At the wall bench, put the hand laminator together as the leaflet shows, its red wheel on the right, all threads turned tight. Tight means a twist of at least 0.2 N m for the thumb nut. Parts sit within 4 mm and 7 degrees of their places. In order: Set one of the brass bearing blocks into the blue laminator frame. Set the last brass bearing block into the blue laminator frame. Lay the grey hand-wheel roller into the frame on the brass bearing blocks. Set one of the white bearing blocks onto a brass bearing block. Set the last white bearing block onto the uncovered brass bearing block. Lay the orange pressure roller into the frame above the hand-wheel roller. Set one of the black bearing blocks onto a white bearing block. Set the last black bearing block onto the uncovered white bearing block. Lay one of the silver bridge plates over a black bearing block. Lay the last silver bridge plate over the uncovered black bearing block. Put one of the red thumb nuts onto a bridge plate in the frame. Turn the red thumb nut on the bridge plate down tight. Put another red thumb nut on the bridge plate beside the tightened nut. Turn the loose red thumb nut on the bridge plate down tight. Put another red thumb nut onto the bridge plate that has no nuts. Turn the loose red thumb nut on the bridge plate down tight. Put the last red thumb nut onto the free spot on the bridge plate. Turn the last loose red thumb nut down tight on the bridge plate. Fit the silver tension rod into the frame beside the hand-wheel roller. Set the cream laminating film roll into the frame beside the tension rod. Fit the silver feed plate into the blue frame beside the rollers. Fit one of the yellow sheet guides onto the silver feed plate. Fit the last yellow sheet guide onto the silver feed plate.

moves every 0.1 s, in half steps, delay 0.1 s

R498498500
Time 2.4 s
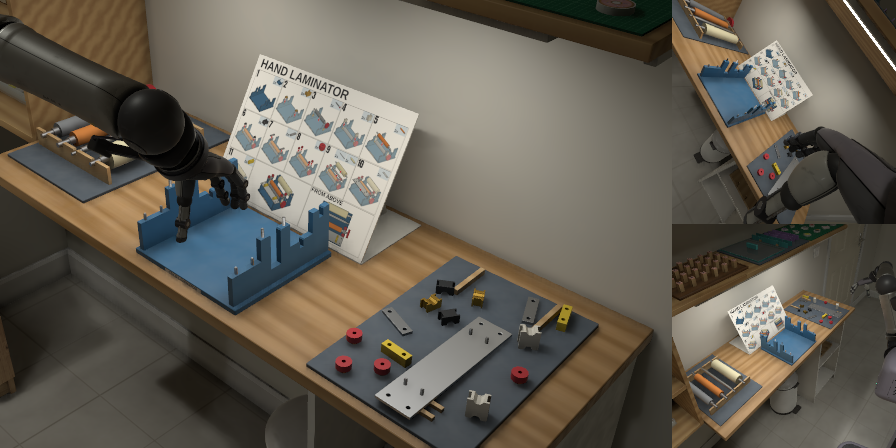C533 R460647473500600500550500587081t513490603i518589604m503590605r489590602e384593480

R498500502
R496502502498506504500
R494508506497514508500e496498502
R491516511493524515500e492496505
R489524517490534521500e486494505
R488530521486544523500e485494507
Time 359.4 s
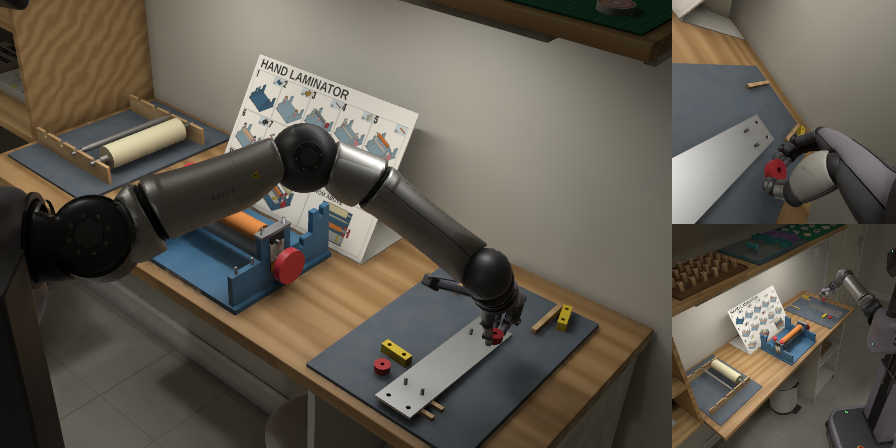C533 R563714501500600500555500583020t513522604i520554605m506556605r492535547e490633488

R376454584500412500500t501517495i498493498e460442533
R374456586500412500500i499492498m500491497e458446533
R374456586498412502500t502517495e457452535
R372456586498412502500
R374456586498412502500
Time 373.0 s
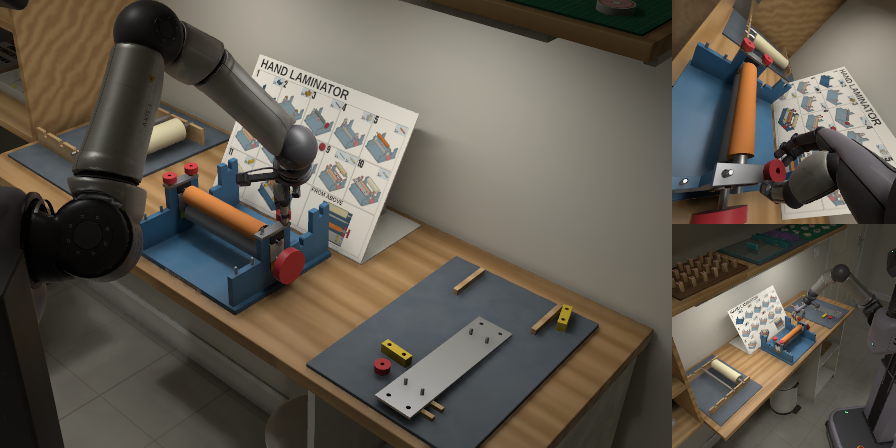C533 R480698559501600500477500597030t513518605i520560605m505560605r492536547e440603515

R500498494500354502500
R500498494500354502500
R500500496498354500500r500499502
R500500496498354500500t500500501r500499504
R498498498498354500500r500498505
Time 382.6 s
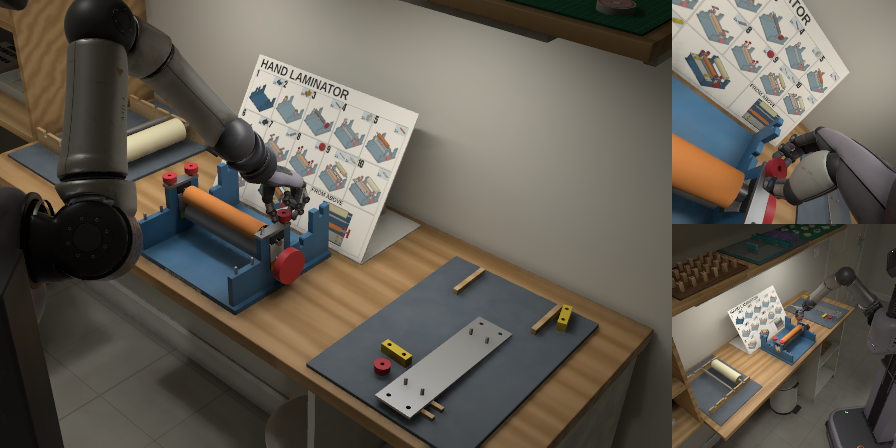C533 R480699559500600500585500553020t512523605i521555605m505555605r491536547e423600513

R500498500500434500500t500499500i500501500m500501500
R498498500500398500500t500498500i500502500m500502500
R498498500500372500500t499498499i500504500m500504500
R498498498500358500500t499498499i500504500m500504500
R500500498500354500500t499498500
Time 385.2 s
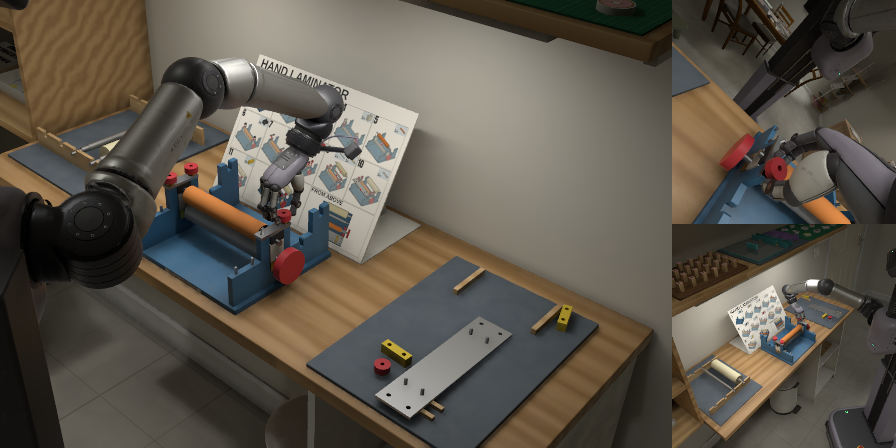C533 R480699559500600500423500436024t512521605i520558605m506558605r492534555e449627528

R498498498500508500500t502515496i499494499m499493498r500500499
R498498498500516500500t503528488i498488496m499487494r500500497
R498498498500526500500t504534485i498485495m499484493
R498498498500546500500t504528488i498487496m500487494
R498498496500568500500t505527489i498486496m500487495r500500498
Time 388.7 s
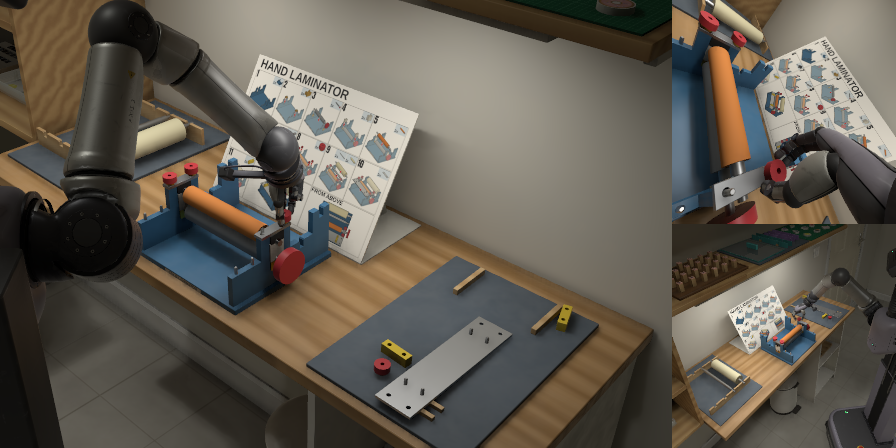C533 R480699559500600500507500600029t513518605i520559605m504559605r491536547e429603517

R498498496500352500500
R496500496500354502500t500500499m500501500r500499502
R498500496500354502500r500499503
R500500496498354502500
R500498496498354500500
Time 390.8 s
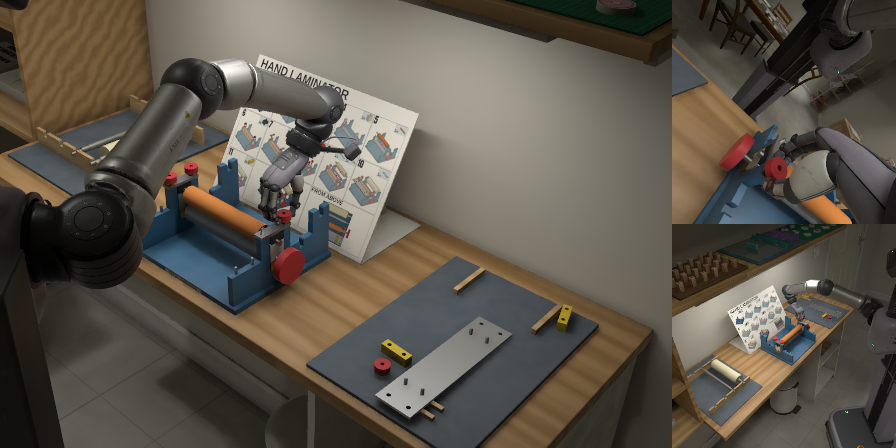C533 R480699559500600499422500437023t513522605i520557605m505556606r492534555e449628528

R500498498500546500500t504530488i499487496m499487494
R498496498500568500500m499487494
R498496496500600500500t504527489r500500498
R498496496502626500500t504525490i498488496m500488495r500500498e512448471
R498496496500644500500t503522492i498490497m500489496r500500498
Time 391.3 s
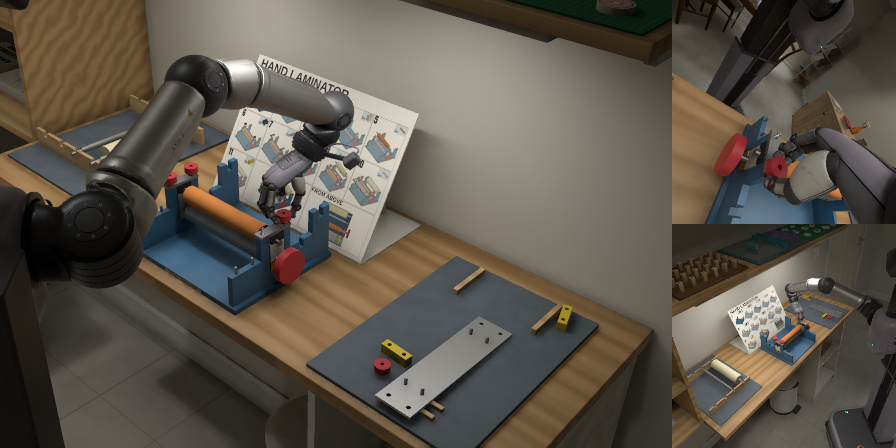C533 R480699559500600500406500466019t512524604i521556605m505555605r492534552e451625526

R496496496500650500500t503519494i498491498m500491497r500500498
R496496498500654500500t503518494i498493498m500492497r500500498
R496496498500654500500t503516495m500493497r500501498e455430467
R496496498500656500500t503514496i499495499m500494498r500501498
R496496500500656500500t503513496m499495498
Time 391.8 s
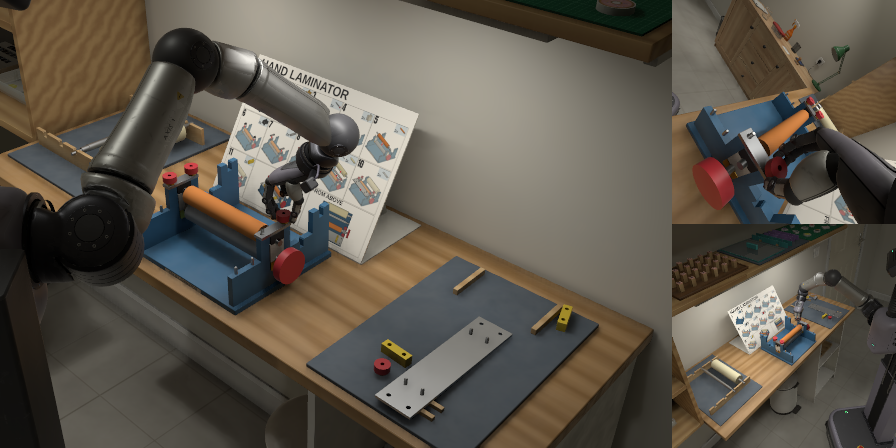C533 R481699559500600500420500560020t512523605i520556605m506555605r492534549e447613520

R496496500500654498500t504514496r500501499
R496496500500654498500t504515496
R496496498500654498500t504517495i499495498m500494498
R496498498500654498500t503519494i499494498
R498498500500656498500
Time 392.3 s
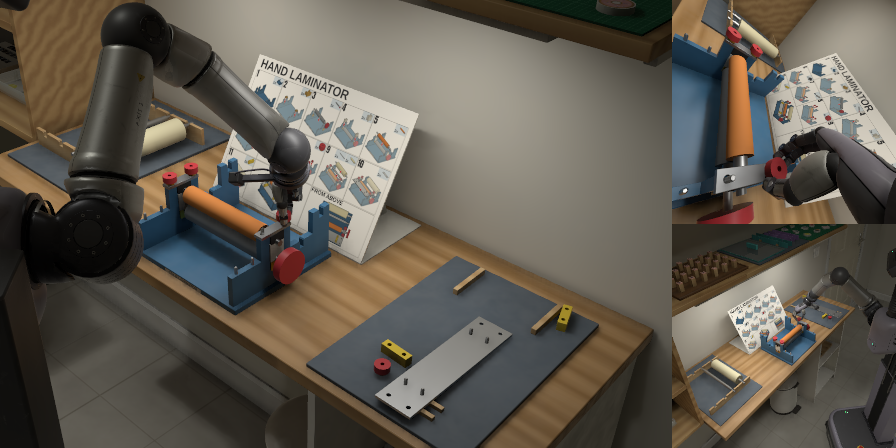C533 R481699559500600500511500599020t512522605i520556605m505555605r492536547e431604517

R498498500502648498500t503520493i499493498m500493497
R496496500502608498500t504521493i499492498m500492497
R498496502502564498500
R498496502500526498500t504521493i499491498m500491497
hold
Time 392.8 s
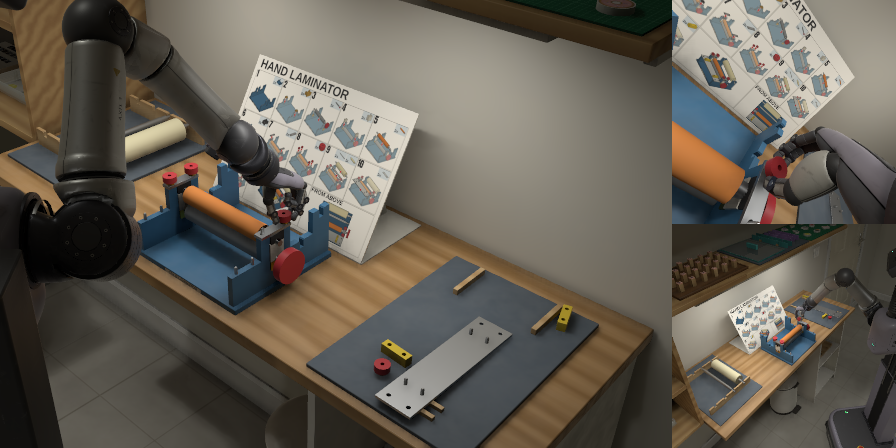C533 R480699558499600500583500556020t513523604i520556605m505555605r492536547e423600513

hold
Rt503520494i498492498m499493497
R496496502500496500500t502514496i499494498m499495498
R496496502500486500500t501505499i500498499m500498499
R498496502500470500500t500499500i501501500m501501500
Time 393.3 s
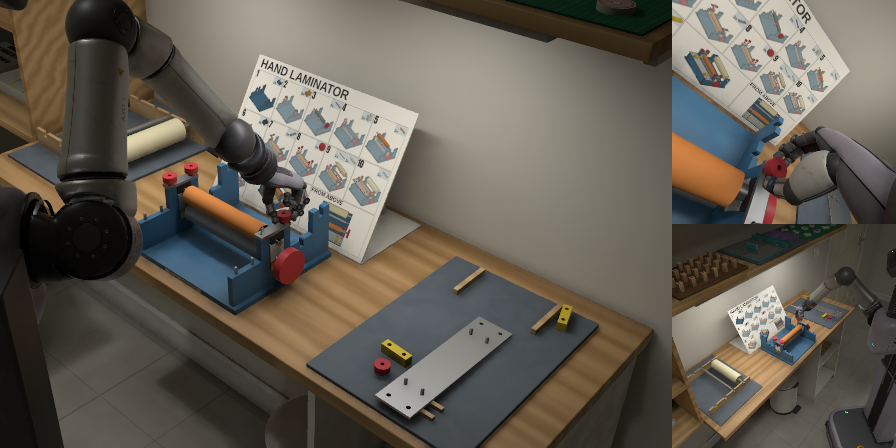C533 R480699558500600500585500553020t513523605i520556605m505555605r492536547e423600513

R498498502500434500500t500498500i500502500m501502500
R496498502500398500500t500497500i500503500m500504500
R496498500500372500500i500503500m500504500
R498498498500358500500t500498499
R500498496502354500500
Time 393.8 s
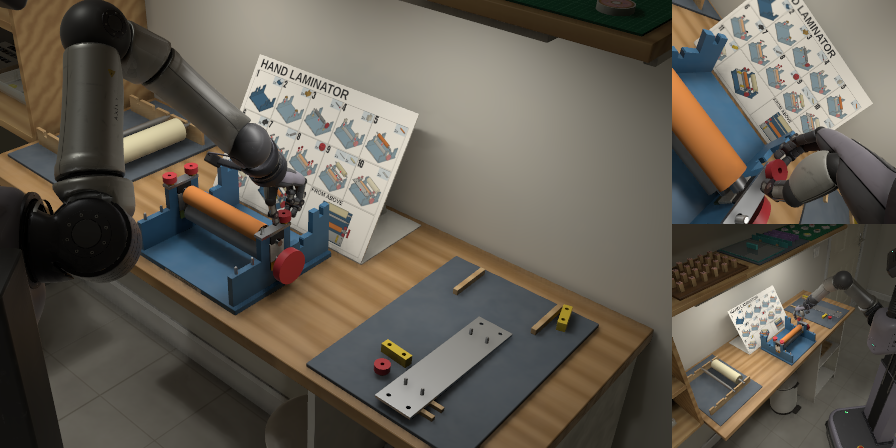C533 R480699559500600499553501585027t513519605i520559605m505558605r492536547e421604517

R500498496502352500500t500499500
R498498496502352502500
R498498498500354502500r500500501
R498498496500354502500r500499504
R500500496500354500500
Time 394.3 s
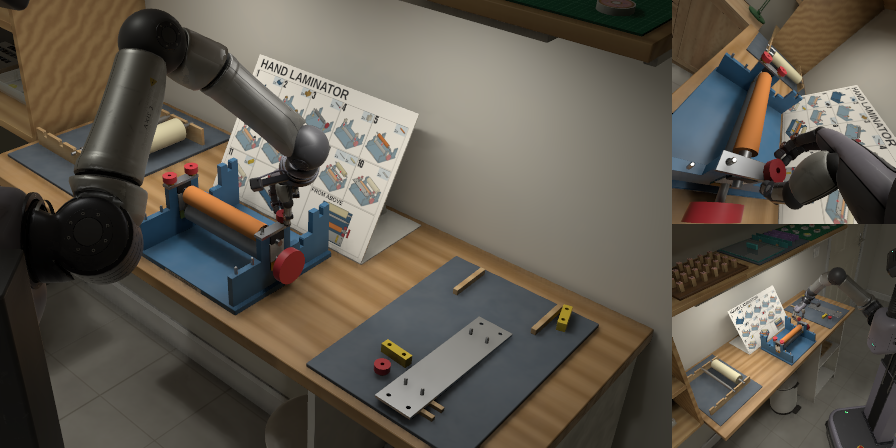C533 R480699559500600500459500591030t513517605i520560605m506560605r492536547e440608519

R498500496500354500500t500501500r500499504
R498498496498354500500r500499504
R498498496498354500500r500499504
R500498496498354500500
R498498498498354502500
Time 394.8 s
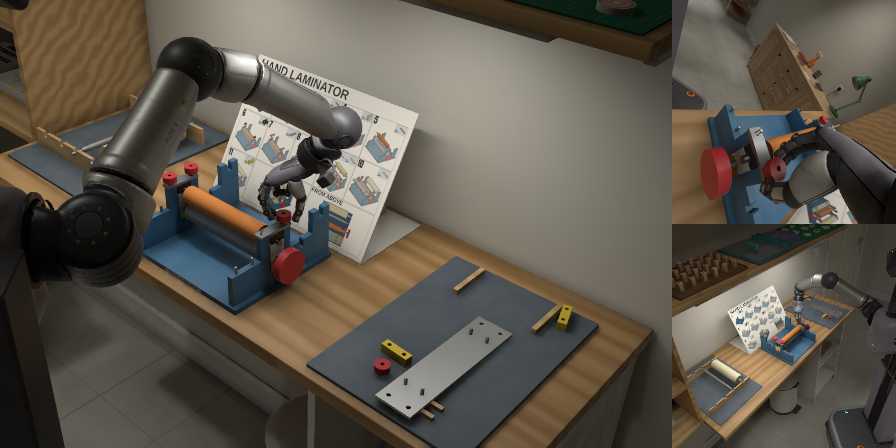C533 R480699559501600500401501516029t513518605i520560605m506560605r492534554e450619524

R498498498498360502500
R498498498500396502500
R498498498500440500500e493514509
R498498498
hold
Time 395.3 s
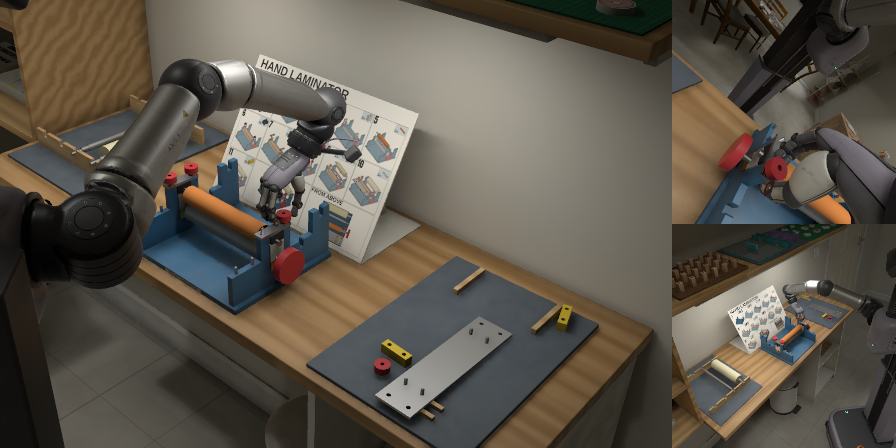C533 R480699559500600500421500438029t513518605i520560605m506560605r492534555e448628528

hold
R498498498500500500500
Rt499505500i500496500m500496500
Rm500495500
R498498498500502500500t500505500i500496500m500495500
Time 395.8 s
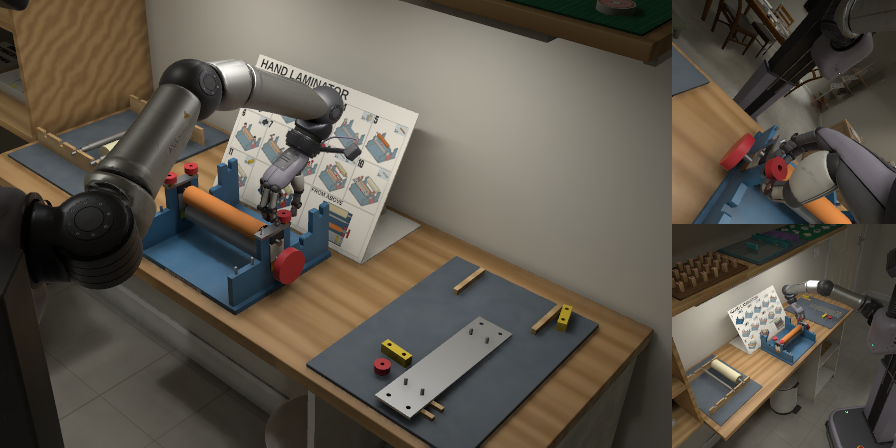C533 R480699559500600500423500436026t513520605i520558605m506558605r492534555e448628528

R498498498500506500500t501507499m500497499
R498498498500508500500t502521493i498491497m499491496r500500498
R500498498500516500500t504533485i497484495m499485493
R498498498500526500500t504530487i498486495m499486494r500500497
R498496498500546500500t504528488i498485495
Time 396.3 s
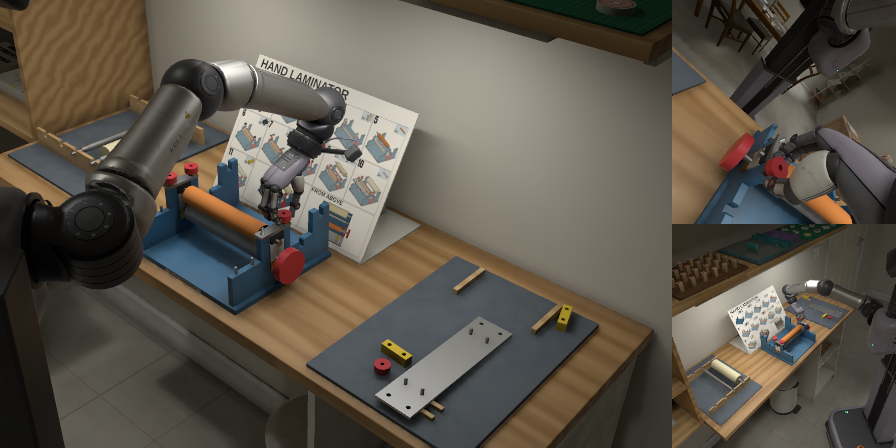C533 R481699559500600500420500440019t512525604i520556605m505555605r492534553e449628528

R496496498502568500500t503526490i498486496r500500498
R496496498502600498500t503523491i498488496m500488495r500500498
R496496498502626498500t502520493i499490498m500491497r500500498
R498496498500644500500t502516495i499492498m500492498r500500498
R498496498500650500500t501514496i499493498m500494498r500500498e487432467
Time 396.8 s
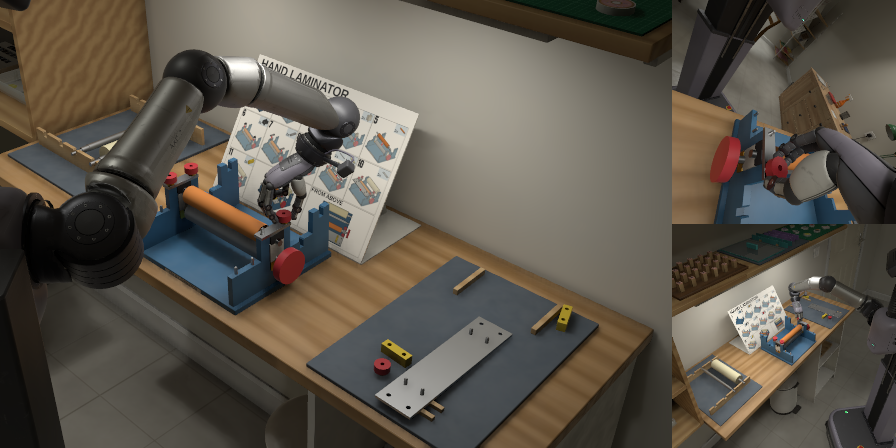C533 R481699559501600500400501493019t512524604i520556605m505555605r492534550e450623525

R498498498500654500500t501512496i499494498m500495498r500501498
R496498500500654500500t501509497i499496499m500496498
R498496500500656500500t501509498m500497499r500501499
R498496500500654500500t502514497i499495499m500496499r500501499
R498496498500654500500t503521494i499493498m500493498
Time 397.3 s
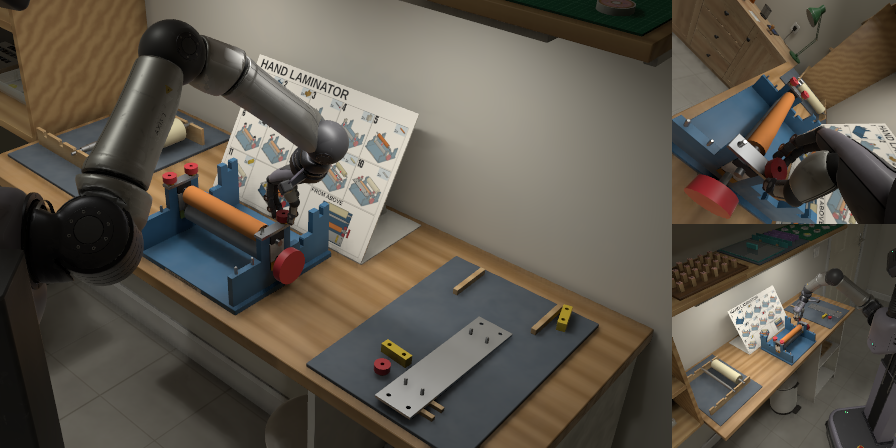C533 R480699559500600500434500575021t512522604i520555605m505555605r492535548e444611520

R498498498500654498500t503522493i499492498m500493497r500501499
R498498498500654498500t503520494m500492497
R498498500500654498500t503517495i498493499m500493498
R498498500502648498500t503515496i498494499m499494498
R498498498500640498500t503514496i498495498m499495498
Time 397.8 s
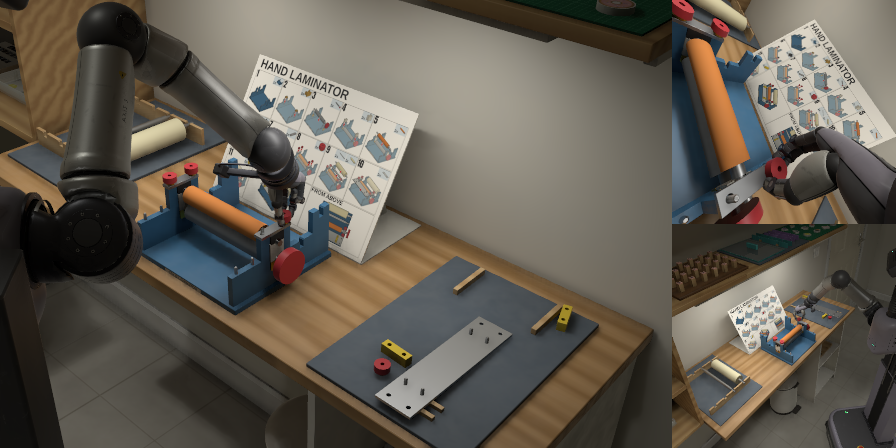C533 R480699559499600499541501591020t512523605i520555605m506555605r492536547e425605518

R498498500502608498500t502512497i499496498m500496498
R498496500502568498500t502509498i499496499m500497499
Rt502511498i499495499m500495499
Rt502516496i499492499m500493498
Rt502516495i499492498
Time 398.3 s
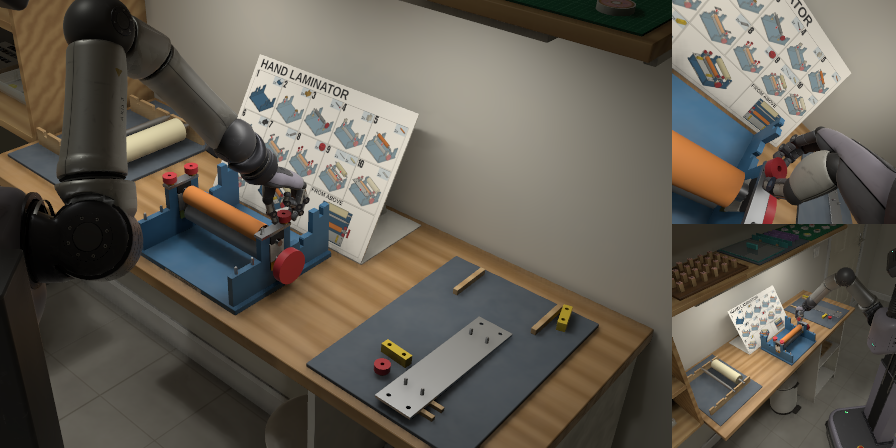C533 R480699559500600500584500554020t512523605i520556605m505555605r492536547e423600513

Rt502514496i499494498m500494498
Rt502510497i499496498m500496498
R498498500500492500500t501505499i500498499m500498499
R498498500500480500500t500501500i500500501m500501500
R498498498498450500500t500499500i500502501m500502500
R498498500500414500500t500498500i500503500m500503500e480532530
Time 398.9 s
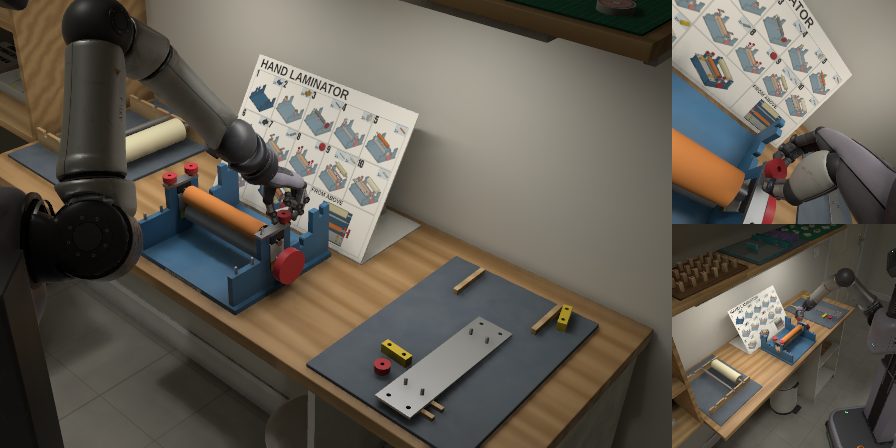C533 R480699559500600500582500558022t512521605i520556606m505555605r492536547e422601514

R498498500500382500500t500497500i500504500m500504500
R498498500502362500500t500496500i500504500m500505500r500499502
R500498498502354500500t500498500m500503500r500499504
R498498498502352500500i500501500m500501500r500499505
R498498496500352502500r500499505
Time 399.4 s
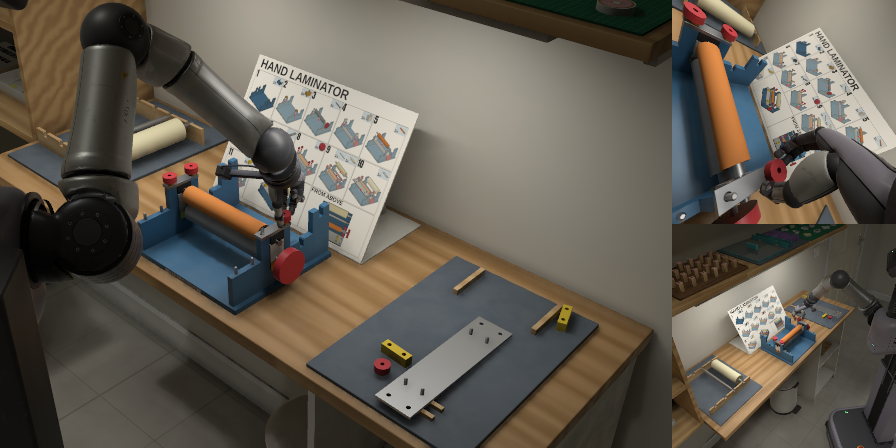C533 R480699559500600500515500599031t512517605i520561606m505561605r492535550e426605518

R498498496500352502500r500499504
R498498496500354502500t500501500r500499503
R498498496500354500500r500500502
R498498496500354500500
R498498496500354500500
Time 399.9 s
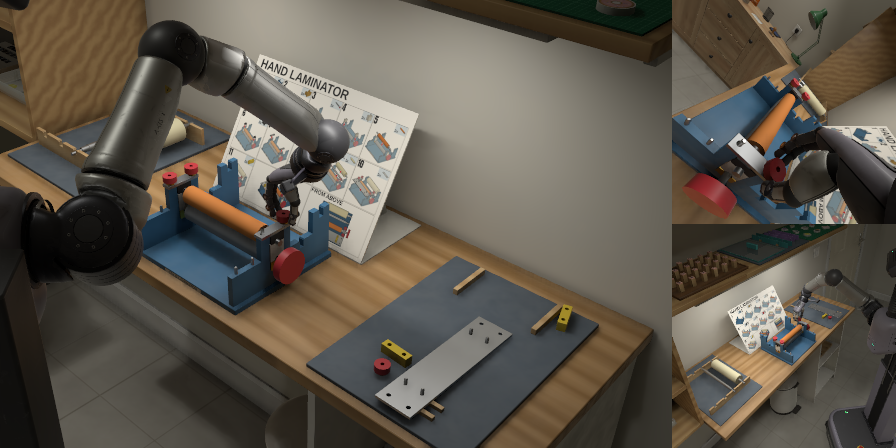C533 R480699559500600500425500567030t512518605i520561606m505561605r492534555e444611520

R500498496498354500500
R500500496498354500500
R500498498498354500500
R498498498498354502500
R498498498498380502500
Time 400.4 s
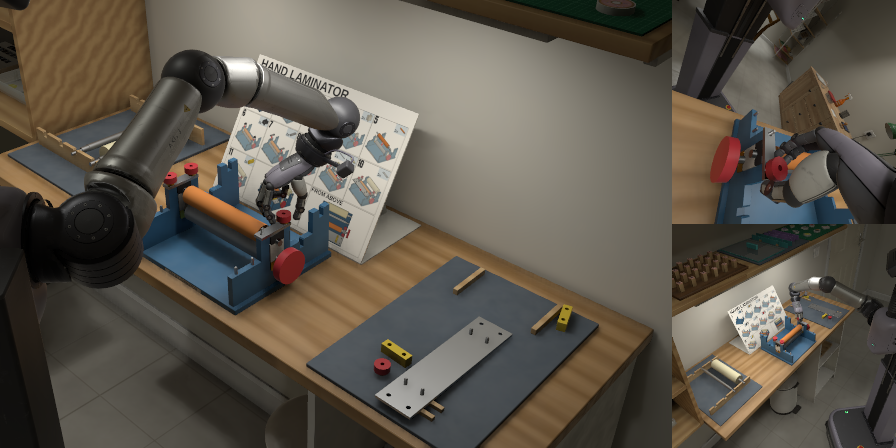C533 R481699559501600500401501484030t512518605i520561606m505561605r492534555e450624526

R496498498498424502500
R498498498500464500500
R498498498
hold
hold
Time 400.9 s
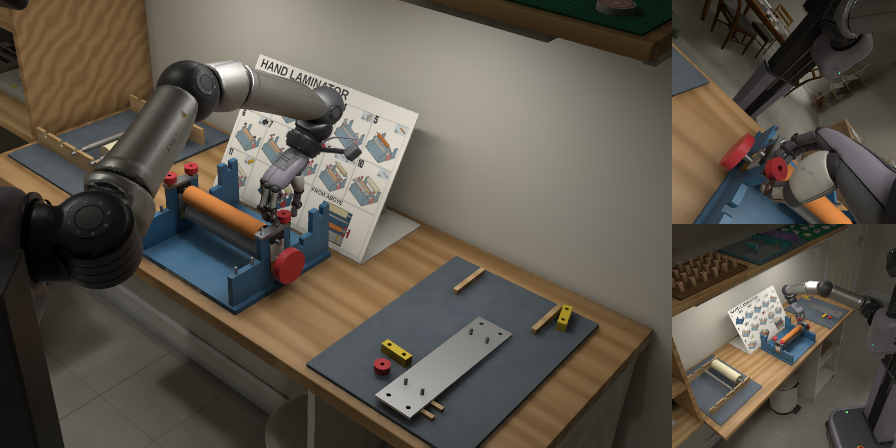C533 R480699559500600500423500436030t512518605i520561606m505561605r492534555e447629529

Rt500503500i500497500m500499500
Rt500506500i500493500m500495500
R498498498500502500500m500495500
R498498498500504500500t500502500i500498500m500497500
R498498498500508500500t501512497i499494498m500496498r500500499
R498498498500516500500t502521492i498489496m500492496r500500497
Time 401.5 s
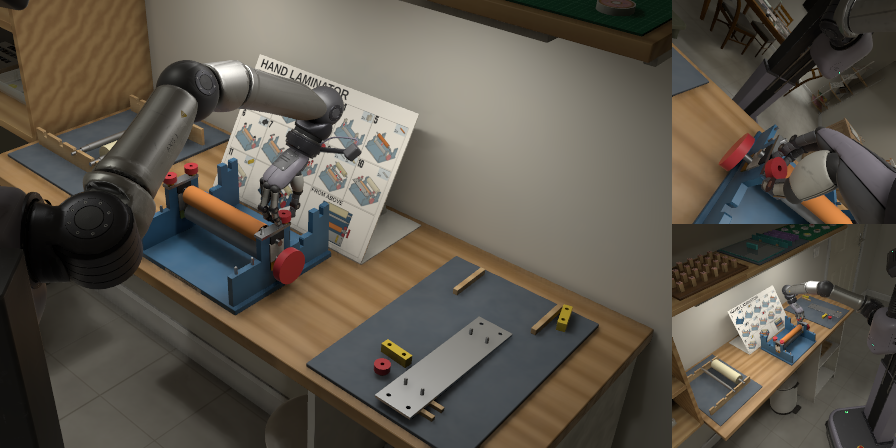C533 R480699559500600500423500437023t513522605i520557606m505557606r492534555e447629529

R498498498500526500500t502519494i498490497m500494497
R498498498500546500500t502517495m500493498
R498496498502570500500t502512497i499492498m500495499r500500498
R498496498502600500500r500500498
R498496498502626500500t502512497m499496499r500500498
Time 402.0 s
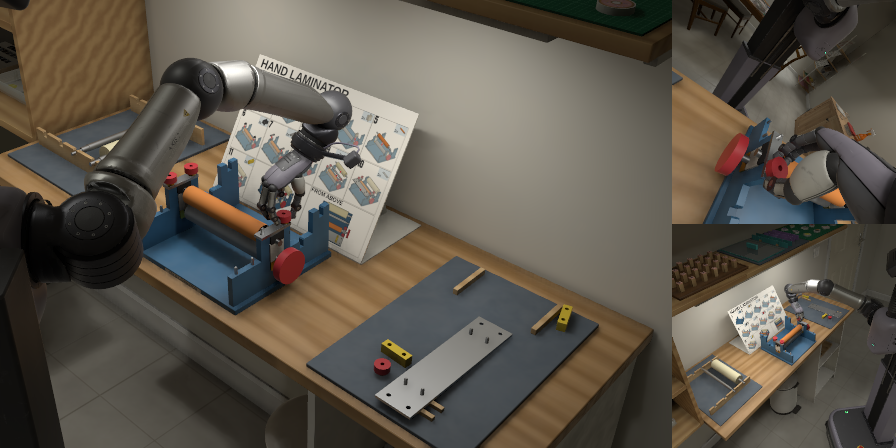C533 R480699559500600500408500460020t512523605i520556606m506556605r492534552e449628528

R498498498500642500500t502511497i499493498r500500498
R498498498500650500500t502510498i499494499m500497499r500500498
R498498500500654500500r500500498
R496496500500654500500t502511497i498493498r500501498e452434474
R498496500500656500500t502512497
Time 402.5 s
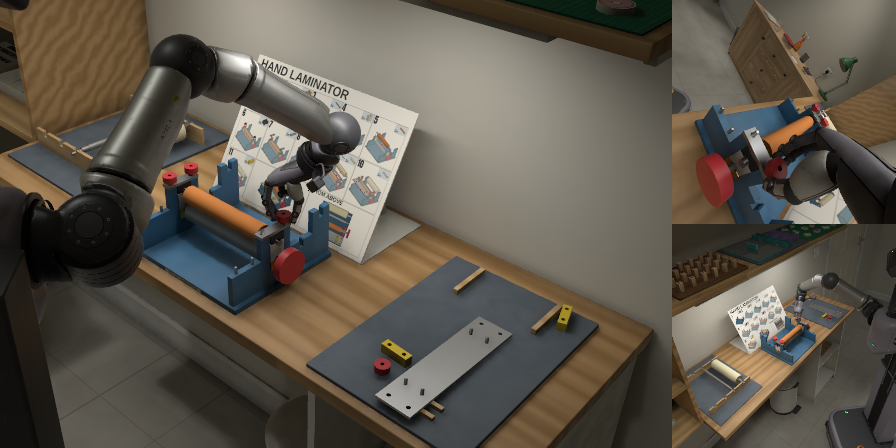C533 R480699559500600500414500551021t512522605i521555606m506556605r492534549e447617524

R498496500500654500500t502510497i499495498
R498498498500656500500i499496499m500499499r499501499
R498498498500654500500
R498496498500654498500t503515496i499494499m499497499
R498496498500652498500t503520494i499491497m499494498
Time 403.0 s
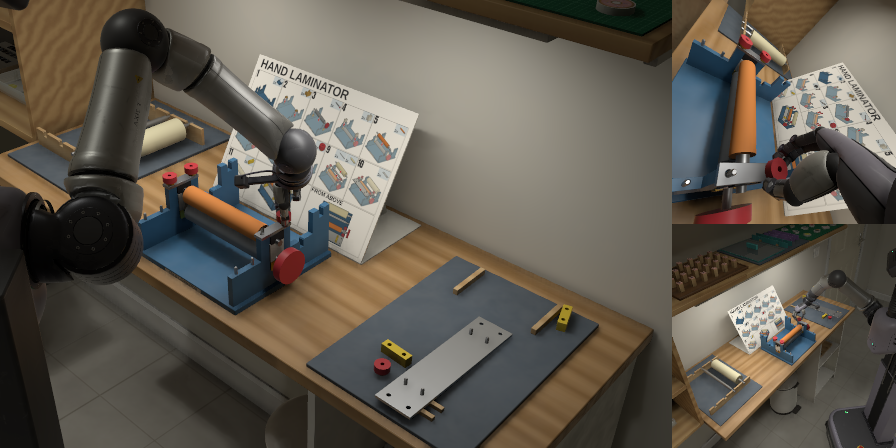C533 R480699559500600500501500600021t512522604i520555605m506556605r491536547e432607520

R498496500500640498500t503521494i499490497m499493498
R498498500502626498500t503520494i498490497
R498498500502608498500t504518494i498491497m500494498
R498496500502574498500t504516495m500495498
Rt504514496i498492498
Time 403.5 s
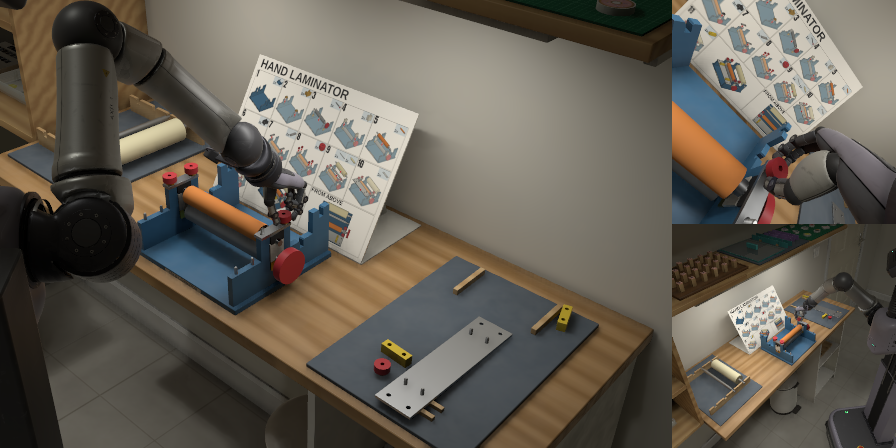C533 R480700559499600499578501563019t512524604i520555605m505555605r491536547e418604517

Rt503513497m500496499
Rt502510498i499494499m501498500
Rt502511497i499493498
Rt502510497i499494498
R500498500500498500500t501506498i499496499m500499499
R500498500500488500500t500502500i500499500
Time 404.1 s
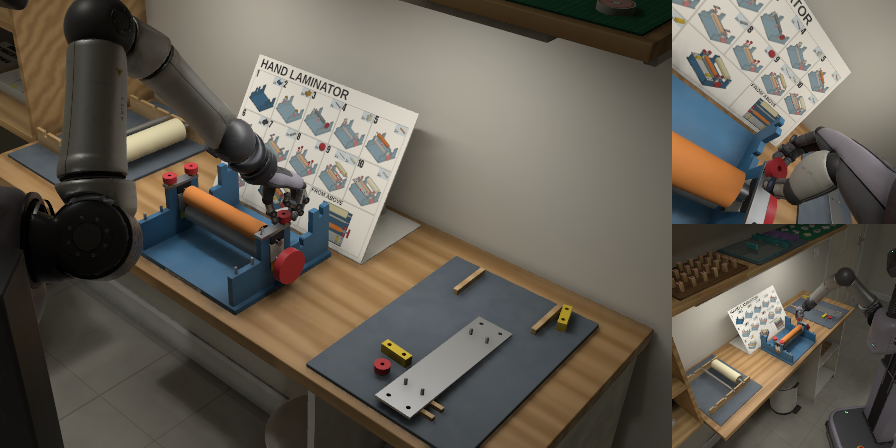C533 R480699559500600500584500554021t512523605i520555606m505556605r491536547e423600513

R498498500500470500500t500499500i500501500m500501500
R498498498500432500500t500499500i500503500m500503500e454542534
R496498500500398500500t500498500i500504500m500504501
R498496500500372500500t500496500i500505500m500505500
R500496500502360500500m500503500
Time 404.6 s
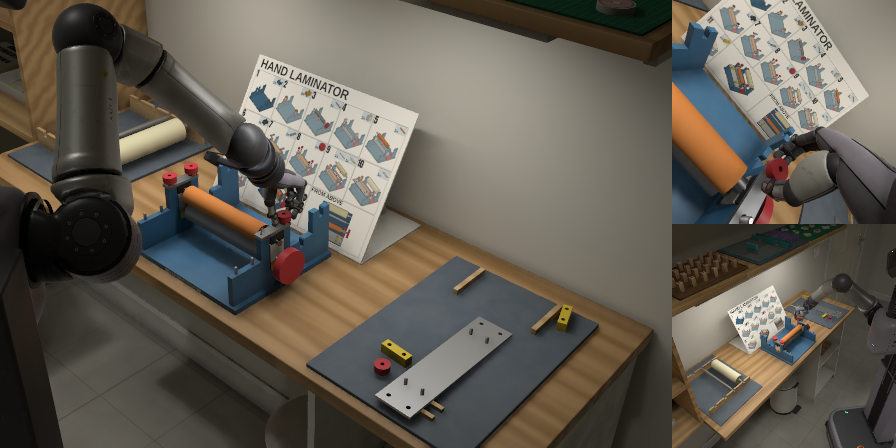C533 R480699559499600499560501580027t513520605i520559606m505559605r491536547e417605518

R500496498502356500500t500498500i500502500m500501500r500499503
R498498498502356500500r500499504
R498498496502356500500t500501500i500499500r500500505
R498498496500356502500r501499505
R498498496500356502500r501499504
